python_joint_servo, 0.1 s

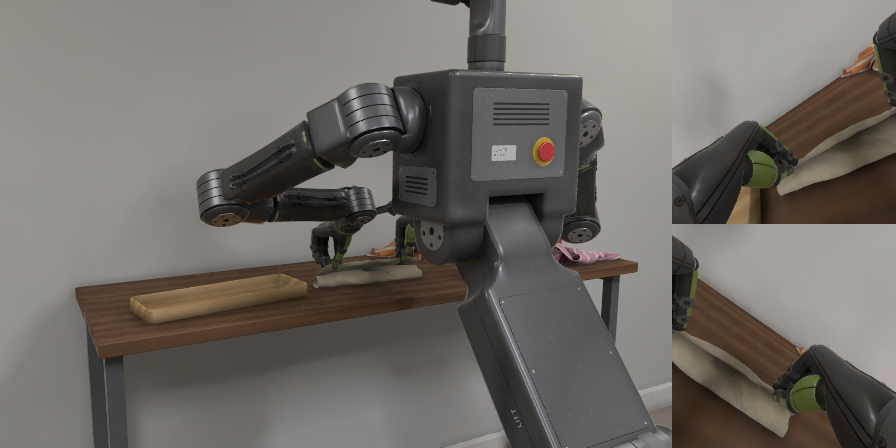R joints 28 39 -59 127 -4 -78 70, 444 -111 58, 30 8 -95, 95 0 30, 0, tips 15 38 125, 22 49 125, 5 48 125, -12 47 121, -27 49 110. L joints 60 36 -95 124 1 -86 97, 445 74 59, 31 -6 -95, -95 -2 -31, 0, tips 15 -43 124, 27 -48 125, 3 -51 125, -13 -47 122, -28 -49 109. Torso joints 405. Base. Camera -835 729 376, 88 -45 -16, -46 -89 0
right.servo_j([0.495, 0.685, -1.037, 2.216, -0.068, -1.361, 1.216])
right.gripper.move(0.000)
right.move_thumb(0.015, 0.038, 0.125)
right.move_index(0.022, 0.049, 0.125)
right.move_middle(0.005, 0.048, 0.125)
right.move_ring(-0.012, 0.047, 0.121)
right.move_little(-0.027, 0.049, 0.110)
left.servo_j([1.042, 0.632, -1.660, 2.168, 0.025, -1.494, 1.694])
left.gripper.move(0.000)
left.move_thumb(0.015, -0.043, 0.124)
left.move_index(0.027, -0.048, 0.125)
left.move_middle(0.003, -0.051, 0.125)
left.move_ring(-0.013, -0.047, 0.122)
left.move_little(-0.028, -0.049, 0.109)
torso.move(0.405)
base.move(0.000, 0.000, 0.000)

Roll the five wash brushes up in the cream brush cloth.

right.servo_j([0.489, 0.686, -1.039, 2.221, -0.074, -1.362, 1.219])
right.move_thumb(0.018, 0.069, 0.112)
right.move_index(0.019, 0.033, 0.119)
right.move_middle(0.005, 0.041, 0.122)
left.servo_j([1.040, 0.632, -1.661, 2.171, 0.023, -1.498, 1.694])
left.move_thumb(0.019, -0.069, 0.112)
left.move_index(0.019, -0.035, 0.119)
left.move_middle(0.004, -0.044, 0.122)
